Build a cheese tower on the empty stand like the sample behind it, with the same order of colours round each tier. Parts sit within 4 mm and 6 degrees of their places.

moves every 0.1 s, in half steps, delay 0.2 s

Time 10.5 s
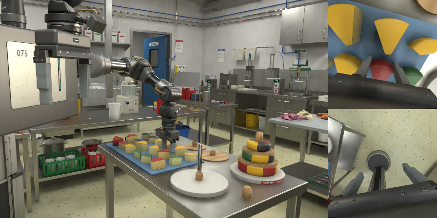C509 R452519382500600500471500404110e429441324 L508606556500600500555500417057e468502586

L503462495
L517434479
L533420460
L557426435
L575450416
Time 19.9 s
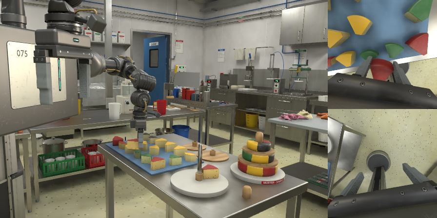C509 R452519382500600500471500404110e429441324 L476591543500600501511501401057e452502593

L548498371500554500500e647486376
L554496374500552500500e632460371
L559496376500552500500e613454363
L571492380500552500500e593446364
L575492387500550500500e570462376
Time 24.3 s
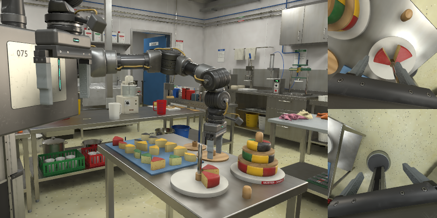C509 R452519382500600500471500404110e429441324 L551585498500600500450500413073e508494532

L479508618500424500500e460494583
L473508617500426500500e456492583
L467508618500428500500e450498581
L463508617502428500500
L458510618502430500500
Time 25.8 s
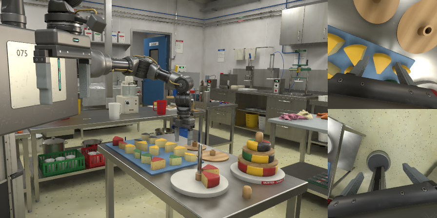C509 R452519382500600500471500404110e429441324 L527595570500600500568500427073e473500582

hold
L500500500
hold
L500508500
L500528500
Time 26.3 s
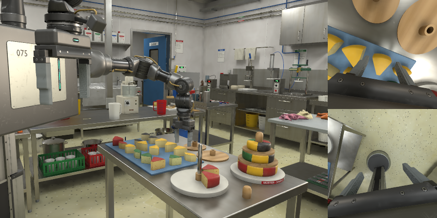C509 R452519382500600500471500404110e429441324 L527596570500600500568500427073e473501582

L500546500
L500552502
L500540500500500500482
L500522500
hold
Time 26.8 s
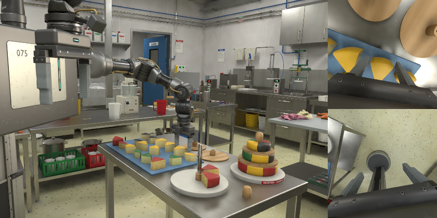C509 R452519382500600500471500404110e429441324 L527604570500600500568500427073e475504580

hold
L498498500
hold
hold
hold
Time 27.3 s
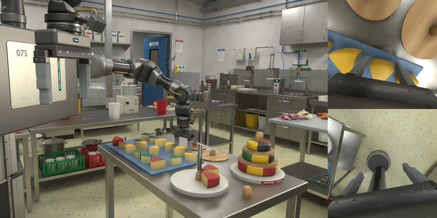C509 R452519382500600500471500404110e429441324 L527606570500600500568500427071e476505580

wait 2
L500492500500500500496
L500476498
L505454487500502500500
L517432459500508500500e510470494
L528424428500516500500e525466479
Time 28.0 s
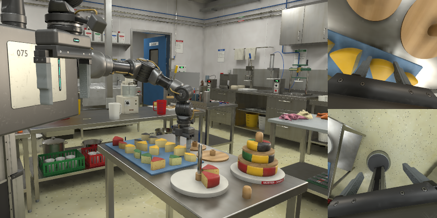C509 R452519382500600500471500404110e429441324 L527605570500600500568500427059e475504580

L539436402500526500500e545470461
L547456387500534502500
L550474380500542502500
L551486378500546500500
L548494379500550500500
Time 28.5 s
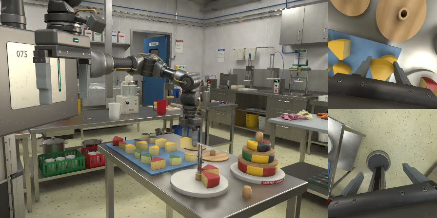C509 R452519382500600500471500404110e429441324 L534590553500600500555500417059e482498574

L548498379500552500500
L549500378500554500500
L549502378498550500500
L549504376498548500500
L549504378500542500500e549496378
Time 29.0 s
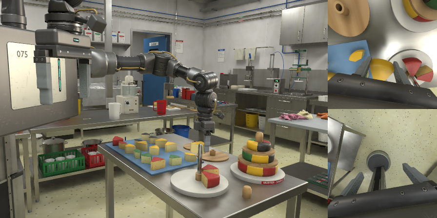C509 R452519382500600500471500404110e429441324 L547588524500600501517501401059e499496553

L544506381500536498500
L538506388500526498500
L525510405500514500500
L514510427
L499512459
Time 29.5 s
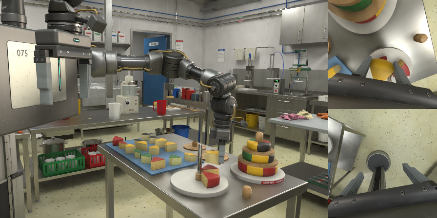C509 R452519382500600500471500404110e429441324 L559590494500600500483500401059e510497524

L489510483
hold
L496500501
hold
hold
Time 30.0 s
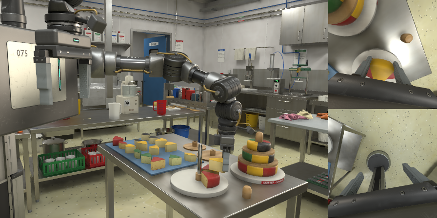C509 R452519382500600500471500404110e429441324 L559592484500600500481500402059e512499515

L498520500
L496540501
L493554503
L493548503
L496538501
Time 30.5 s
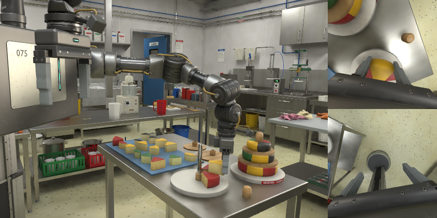C509 R452519382500600500471500404110e429441324 L559596484500600500481500402059e512502514

L496524501500502498514
L498510500
L498502502500500500500
hold
L502500500
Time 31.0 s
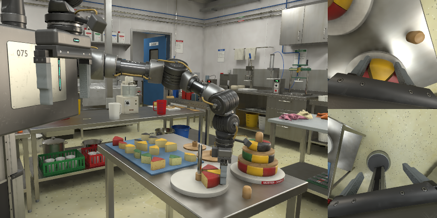C509 R452519382500600500471500404110e429441324 L558604484500600500480500402073e511507514

L517500496
L532500493
L528498492
hold
hold
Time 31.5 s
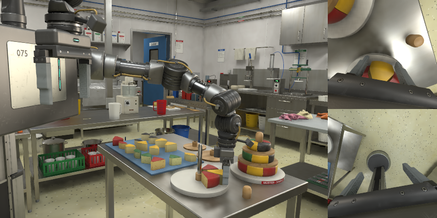C509 R452519382500600500471500404110e429441324 L561604484500600500481500402073e512508510

L500498502500500500460
L500500502500500500460
L500500500500500500460
L500500498500500500464
hold
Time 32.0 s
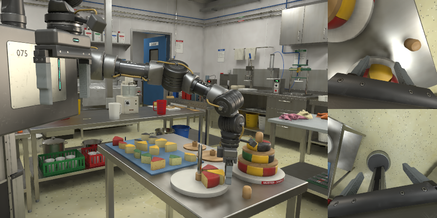C509 R452519382500600500471500404110e429441324 L562604484500600500481500402062e512509507

hold
L498500502
L489500502
L481500504
L478498506
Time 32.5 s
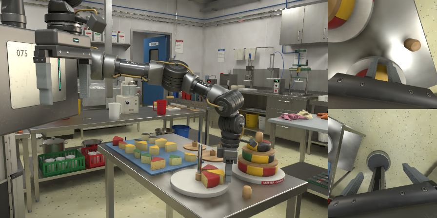C509 R452519382500600500471500404110e429441324 L562604483500600500481500402026e512509507

L481498504
L487500503
hold
hold
L500500500
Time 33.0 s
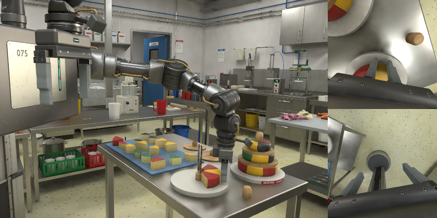C509 R452519382500600500471500404110e429441324 L558604484500600500481500402026e512507513

hold
L502488498
L508470500
L508442510
L496418528500502500500
L471414557500506500500
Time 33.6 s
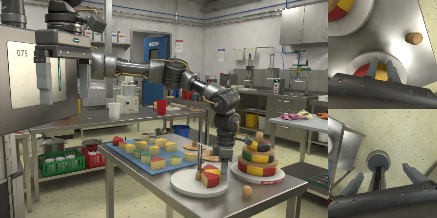C509 R452519382500600500471500404110e429441324 L559602484500600500481500402026e512506513

L439436583500512500500
L414466604500518500500
L401488610500522500500e448478646
L397502607500526502540e440488634
L396510602500528502540e432496627
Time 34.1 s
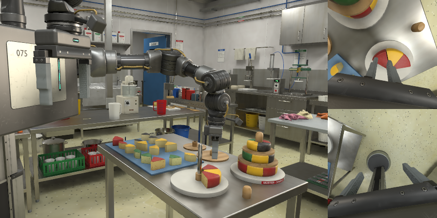C509 R452519382500600500471500404110e429441324 L550586499501600500474501404026e507494536

L396512602500530502540e425502619
L396512604500532502540
L398508605500532502534
L396512604500532502500
L398508603500534500500
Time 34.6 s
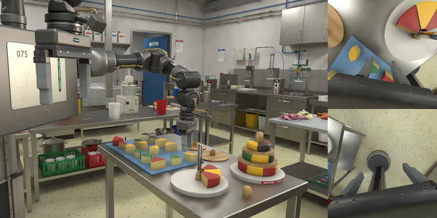C509 R452518382500600500471500404110e429441324 L524587524501600500452500412055e489493567

L396508602502534500500
L397506601502534500500
L397504601500534502500
L395502600500532502500
L395500600500530500500e347518547
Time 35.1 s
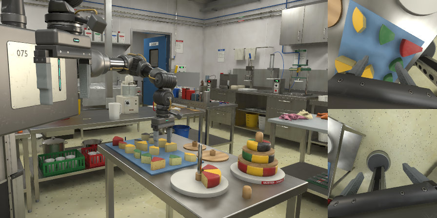C509 R452519382500600500471500404110e429441324 L499590549501600500429501430075e461499590

L393496600500530500500e347492535
Re500500500 L390492601502528500500e352458521
L391490599502526500500e363438507
L393488598502522500500e370440497
L395494598500518500500e374460487
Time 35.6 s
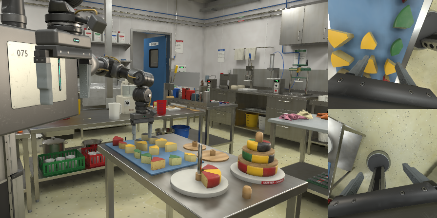C509 R452519382500600500471500404110e429441324 L472589573500600499413500450075e423500600

L393502598500512500500e381476481
L406516586e408492480
L422530569
L452538545
L477536522
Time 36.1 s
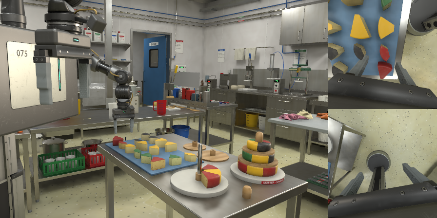C509 R452518382500600500471500404110e429441324 L446589596500600500408500462075e393490597

L495526505
L500514500
hold
hold
hold
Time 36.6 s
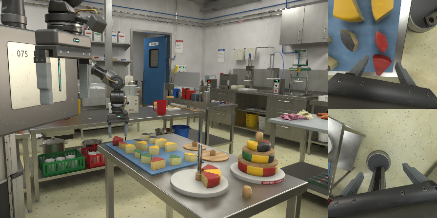C509 R452519382500600500471500404110e429441324 L440596602500600500408500462075e389493596

L500522500
L500544502500502500500e511526504
L499552504e511534504
L500544502500500500480
L500526502
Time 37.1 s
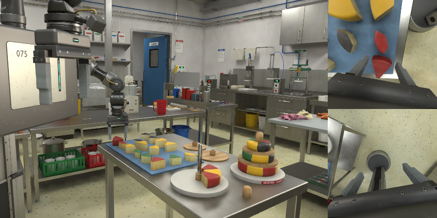C509 R452519382500600500471500404110e429441324 L440600602500600500407500462075e391495596

hold
hold
hold
hold
L500496500
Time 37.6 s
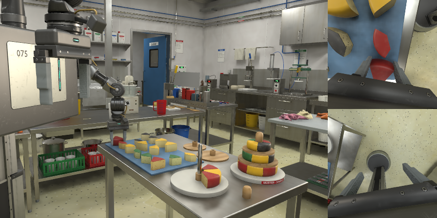C509 R452519382500600500471500404110e429441324 L440606602500600500407500462058e392499597

L500480498
L503458495
L518428483500502500500e498466498
L538408467500506500500e508460500
L563414444500512500500e540468506
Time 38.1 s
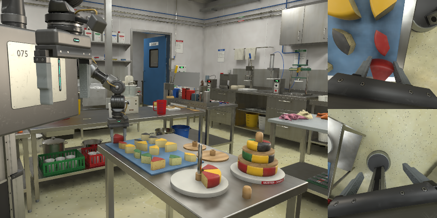C509 R452519382500600500471500404110e429441324 L440601602500600500407500462057e391496596

L583438428500520500500e569484513
L600466417500528500500e605484516
L604488414500534502500
L604502408500538502500
L602508405500540500500
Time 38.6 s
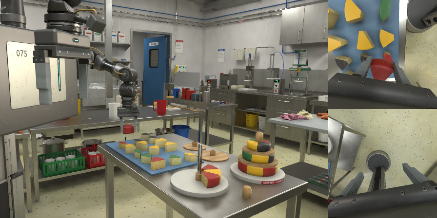C509 R452519382500600500471500404110e429441324 L458585587500600500403500477057e402490598

L598508405500544498500
L595506402500546500500
L589506399500546500500
L588508396500546500500
L582508393500548500500
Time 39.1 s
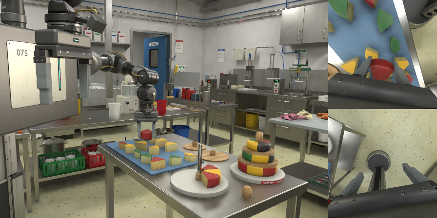C509 R452519382500600500471500404110e429441324 L483587564500600500401500513057e435495598

L579508388500548500500
L572506385500548500500e619528433
L564508381498546500500e617506423
L557506375500544498500e617482411
L548506371500542498500e614466400
